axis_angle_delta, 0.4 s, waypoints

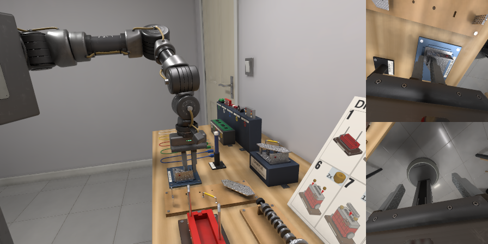R 356 -154 297, 0 0 -100, 0 -100 0, 110. L 526 328 26, 0 0 -100, -90 -44 0, 16. Base. Camera 721 -258 358, -32 91 -27, 95 31 -8

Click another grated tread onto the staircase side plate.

right position: -0.1 0.0 0.0
left position: 0.0 -0.2 1.8; gripper: 1.8
base: 0.0 0.0 0.0
